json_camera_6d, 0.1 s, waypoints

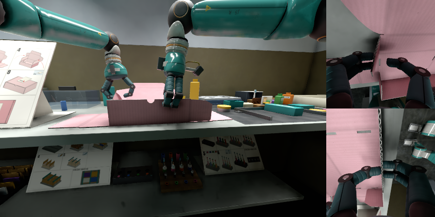R 13 -3 323, -15 97 19, 15 21 -97, 0, tips 0 -6 125, 12 10 129, -12 10 128. L -179 -39 467, 16 98 12, 98 -17 7, 24, tips 0 20 126, 12 -20 127, -12 -22 128. Base. Head 0 12. Camera 113, 0 -98 -20
{"right": {"position": [0.013, -0.003, 0.323], "rotation": [0.978, 0.114, 0.174, 0.147, 0.214, -0.966], "gripper": 0.000, "thumb": [0.000, -0.006, 0.125], "index": [0.012, 0.010, 0.129], "middle": [-0.012, 0.010, 0.128]}, "left": {"position": [-0.179, -0.039, 0.467], "rotation": [-0.086, -0.104, 0.991, 0.983, -0.170, 0.067], "gripper": 0.024, "thumb": [0.000, 0.020, 0.126], "index": [0.012, -0.020, 0.127], "middle": [-0.012, -0.022, 0.128]}, "base": [0.000, 0.000, 0.000], "head": [0.000, 0.205]}

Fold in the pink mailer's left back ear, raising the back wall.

{"right": {"position": [0.014, 0.003, 0.324], "rotation": [0.979, 0.110, 0.174, 0.148, 0.210, -0.966], "gripper": 0.000, "thumb": [0.000, 0.004, 0.119], "index": [0.012, 0.000, 0.124], "middle": [-0.012, 0.002, 0.125]}, "left": {"position": [-0.151, -0.041, 0.468], "rotation": [-0.126, -0.082, 0.989, 0.987, -0.112, 0.117], "gripper": 0.022, "thumb": [0.000, 0.020, 0.127], "index": [0.012, -0.019, 0.127], "middle": [-0.012, -0.020, 0.127]}, "base": [0.000, 0.000, -0.001], "head": [0.003, 0.205]}
